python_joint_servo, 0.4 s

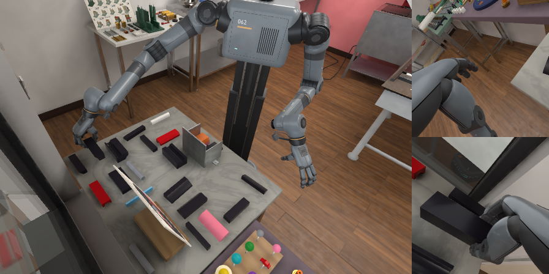R joints 17 54 -22 58 45 -43 31, 558 -614 64, -8 6 -100, 85 -52 -10, 23, tips 16 26 123, 25 65 124, 6 66 124, -13 42 57. L joints -19 19 -22 113 -22 -75 67, 413 292 64, -6 1 -100, -75 -66 4, 96, tips 17 29 114, 31 -121 114, 6 -122 115, -20 -122 112. Torso joints 855. Base. Camera 1138 67 854, -70 -17 -69, -29 95 6
right.servo_j([0.297, 0.935, -0.380, 1.009, 0.782, -0.743, 0.540])
right.gripper.move(0.023)
right.move_thumb(0.016, 0.026, 0.123)
right.move_index(0.025, 0.065, 0.124)
right.move_middle(0.006, 0.066, 0.124)
right.move_ring(-0.013, 0.042, 0.057)
left.servo_j([-0.329, 0.333, -0.381, 1.971, -0.382, -1.316, 1.164])
left.gripper.move(0.096)
left.move_thumb(0.017, 0.029, 0.114)
left.move_index(0.031, -0.121, 0.114)
left.move_middle(0.006, -0.122, 0.115)
left.move_ring(-0.020, -0.122, 0.112)
torso.move(0.855)
base.move(0.000, 0.000, 0.000)

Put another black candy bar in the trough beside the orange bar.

right.servo_j([0.264, 1.012, -0.365, 1.100, 1.049, -0.737, 0.140])
right.gripper.move(0.009)
right.move_thumb(0.020, 0.056, 0.113)
right.move_index(0.024, 0.051, 0.120)
right.move_middle(0.006, 0.053, 0.119)
right.move_ring(-0.013, 0.042, 0.056)
left.servo_j([-0.331, 0.334, -0.381, 1.973, -0.382, -1.314, 1.164])
left.move_thumb(0.016, 0.029, 0.114)
left.move_index(0.031, -0.120, 0.113)
